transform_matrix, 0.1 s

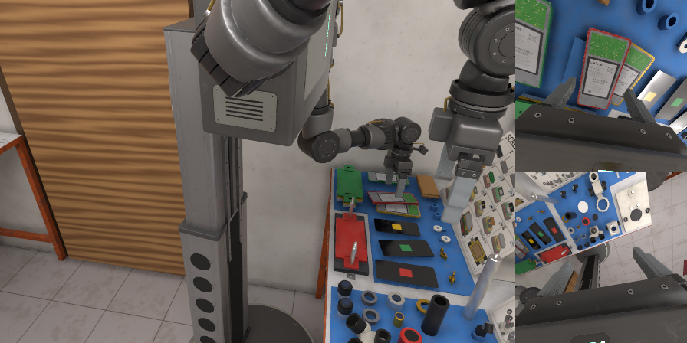R 380 -241 481, 0 0 -100, 0 -100 0, 110. L 362 413 65, 2 -9 -100, 35 -93 10, 88. Base. Camera 267 -738 775, -28 80 -53, 94 34 1
right matrix: 1.000 0.000 0.000 0.380 0.000 -1.000 0.000 -0.241 0.000 0.000 -1.000 0.481; gripper: 0.110
left matrix: 0.936 0.352 0.022 0.362 0.353 -0.931 -0.095 0.413 -0.013 0.096 -0.995 0.065; gripper: 0.088
base: 0.000 0.000 0.000

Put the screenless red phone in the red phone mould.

right matrix: 1.000 0.000 0.000 0.380 0.000 -1.000 -0.001 -0.240 0.000 0.001 -1.000 0.481
left matrix: 0.939 0.344 0.018 0.365 0.344 -0.933 -0.103 0.415 -0.019 0.103 -0.994 0.061
